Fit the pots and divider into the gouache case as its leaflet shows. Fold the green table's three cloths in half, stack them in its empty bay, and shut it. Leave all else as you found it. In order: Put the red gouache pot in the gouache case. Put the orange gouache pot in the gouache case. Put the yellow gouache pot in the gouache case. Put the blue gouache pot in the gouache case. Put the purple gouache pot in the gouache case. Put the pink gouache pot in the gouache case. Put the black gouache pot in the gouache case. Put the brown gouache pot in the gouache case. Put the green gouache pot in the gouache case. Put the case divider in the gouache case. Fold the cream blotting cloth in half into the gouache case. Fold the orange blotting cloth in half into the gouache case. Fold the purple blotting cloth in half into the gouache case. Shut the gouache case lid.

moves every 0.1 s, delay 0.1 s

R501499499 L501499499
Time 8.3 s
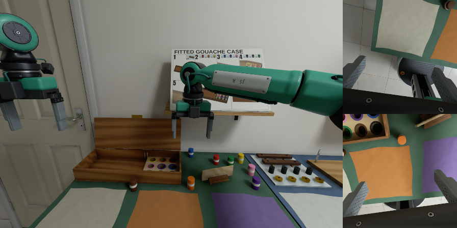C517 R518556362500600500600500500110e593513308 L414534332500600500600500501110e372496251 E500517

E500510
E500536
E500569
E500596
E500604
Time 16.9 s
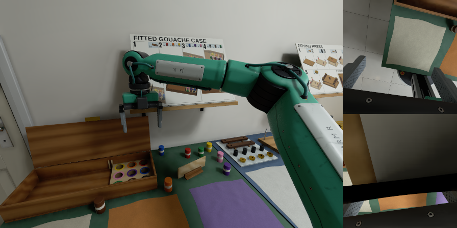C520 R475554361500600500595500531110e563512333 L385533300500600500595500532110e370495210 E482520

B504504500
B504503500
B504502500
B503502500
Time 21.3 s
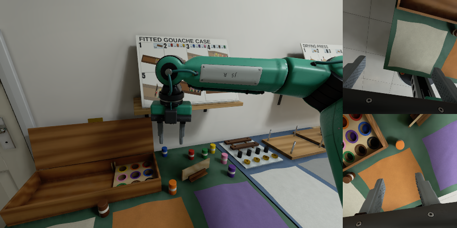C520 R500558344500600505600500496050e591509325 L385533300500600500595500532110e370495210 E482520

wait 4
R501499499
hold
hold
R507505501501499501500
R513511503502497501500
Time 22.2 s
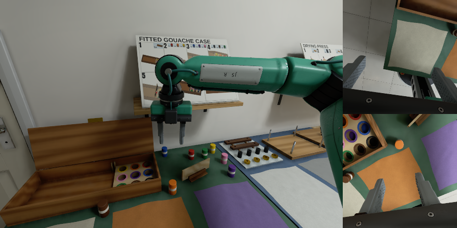C520 R500558343501600505600499497050e591509325 L385533300500600500595500532110e370495210 E482520

R521519507504496500500
R526524509505495500500
R528526509505494500500
R528526510505494500500e528517495
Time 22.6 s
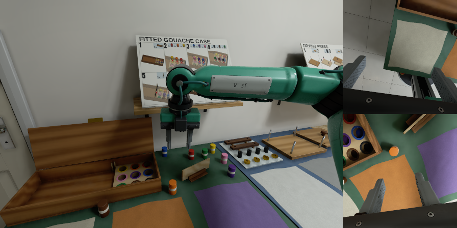C520 R506564346500600509600500501050e599515325 L385533300500600500595500532110e370495210 E482520

R528526511506494500500
R527525512506494501500
R525523517506494501500
R523521523507494501500
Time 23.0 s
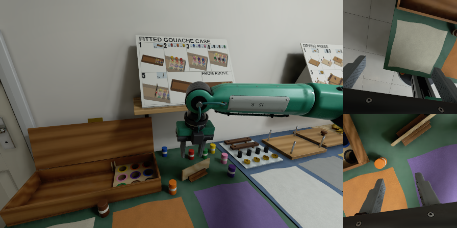C520 R519576351498598518599500511050e611523322 L385533300500600500595500532110e370495210 E482520

R520518528508494501500
R518516531508495501500
R516514533508495501500e512515497
R515514532507495501500e510512497
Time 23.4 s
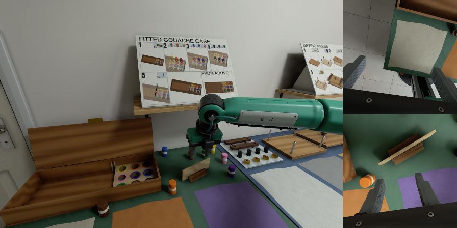C520 R527584362494596527598500520050e620532320 L385533300500600500595500532110e370495210 E482520

R512510527506496501500
R509507519505497501500
R505503510
hold
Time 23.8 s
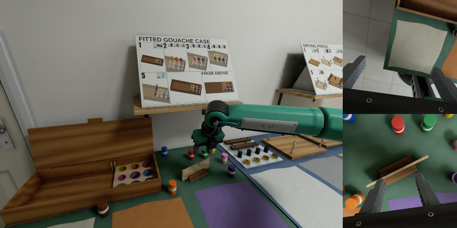C520 R532590374491593535597500526050e623536319 L385533300500600500595500532110e370495210 E482520

hold
hold
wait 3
R499499498
hold
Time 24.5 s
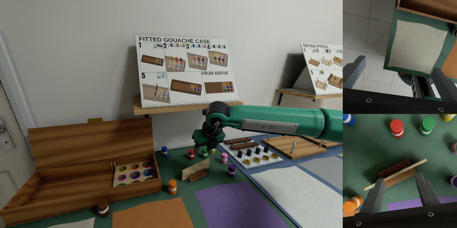C520 R533590375491593536597500526050e624537319 L385533300500600500595500532110e370495210 E482520

R500499499
hold
E498500
E482503
E453509
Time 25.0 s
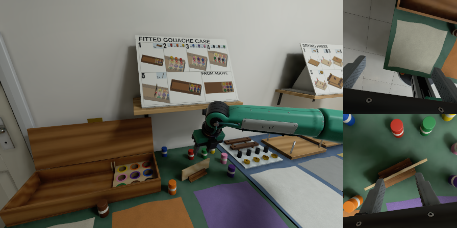C520 R532590375490593536596500526050e623537320 L385533299500600500595500532110e370495209 E482520

E418515
E389520
E375523
E378522
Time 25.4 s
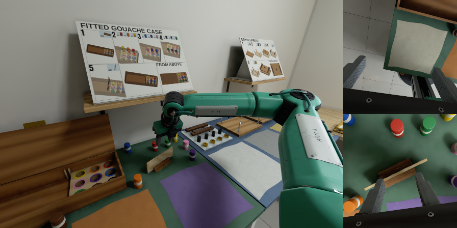C523 R481588377479593530582500557050e586535355 L367532258500600500579500562110e383493168 E463523

E400518
E435512
hold
hold
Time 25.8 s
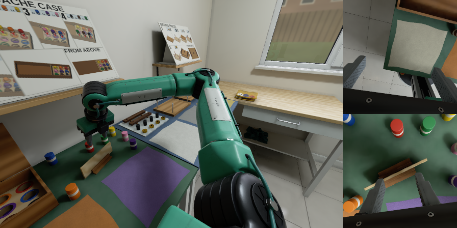C528 R424587358469593520554500584050e528534379 L365530203500600500548500588110e415492127 E439528

hold
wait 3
E501500
E511500
E530502
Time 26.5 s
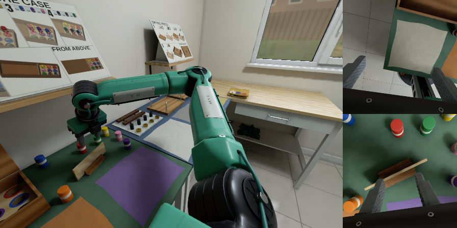C528 R420587356469593519551500586050e524533379 L366530200500600500546500589110e418492124 E438528

E557503
E585505
E612507
E636508
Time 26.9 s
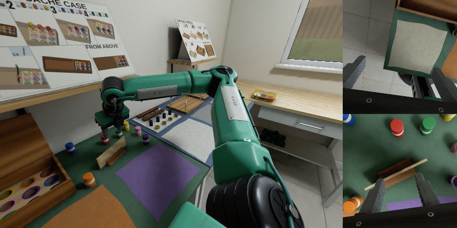C529 R446586369473593525567500575050e552533372 L363530225500600500562500579110e400491142 E449529

E655509
E669510
E676511
E677511
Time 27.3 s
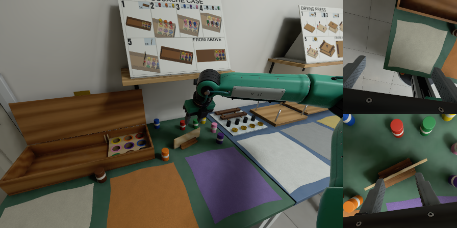C531 R537585375492593536597500523050e626532316 L387529304500600500596500529110e369490215 E484531

E672510
E661509
E644509
E621507
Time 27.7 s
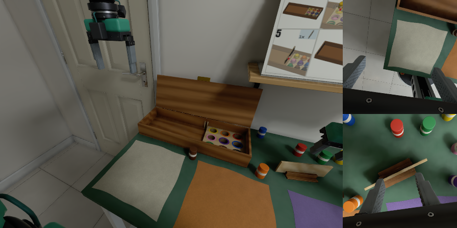C533 R619585323515593534591500459050e655531222 L457528357500600500594500465110e389490297 E521533

E595506
E565504
hold
hold
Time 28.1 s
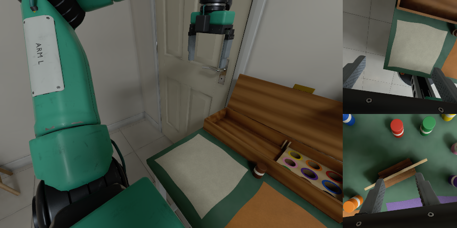C535 R651584248530593521558500418050e630531144 L530527361500600500563500422110e440489345 E552535

hold
hold
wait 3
E495500
E478500
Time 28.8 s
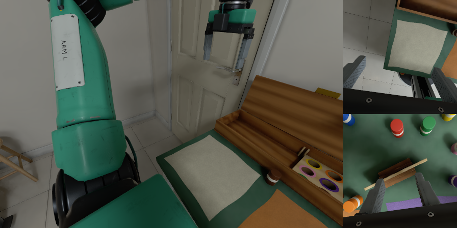C535 R652584240531593519553500415050e625531137 L537527359500600500558500419110e447489348 E555535

E448501
E414501
E383502
E361502
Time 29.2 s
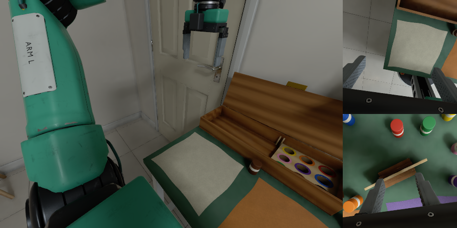C535 R648584265528593524566500425050e639531159 L515527364500600500571500429110e427489337 E545535

E350502
E352502
E366502
E391502
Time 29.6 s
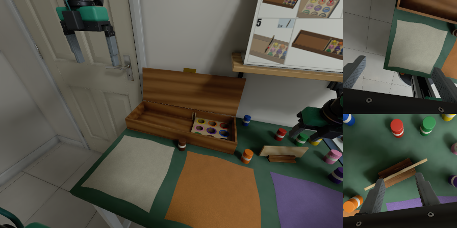C536 R601583342509593536597500475050e653530249 L436527349500600500598500481110e378488277 E511536

E426501
hold
hold
hold
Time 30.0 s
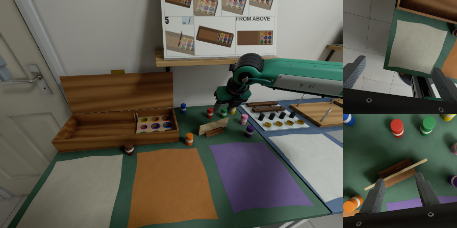C536 R551583371495593536599500513050e634530305 L395527316500600500598500520110e369488228 E489536

hold
hold
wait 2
R500504504503500500500
R500509510505499501500
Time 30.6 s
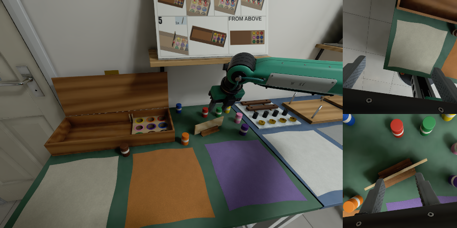C536 R548583372494593536599500515050e633530307 L394527314500600500598500522110e369488226 E488536

R500516517508499501500
R499520522510500502500
R498521524508500501500
R498520524504500501500e492505511
